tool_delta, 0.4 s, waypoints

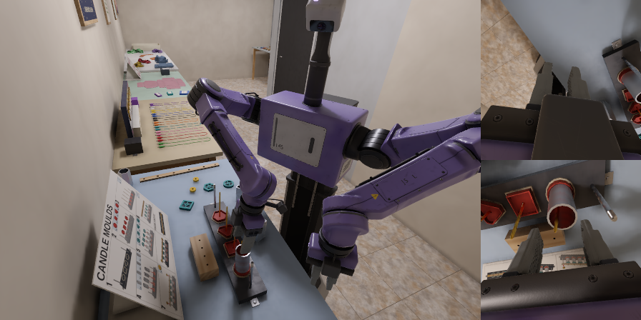R 21 565 470, -16 98 -6, 33 0 -94, 54. L 209 531 332, 0 100 0, -95 0 33, 25. Base. Camera 718, 1 52 85, 100 -3 0

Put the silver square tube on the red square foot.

R453430488502502512504 L446550517500500514512 B500500500
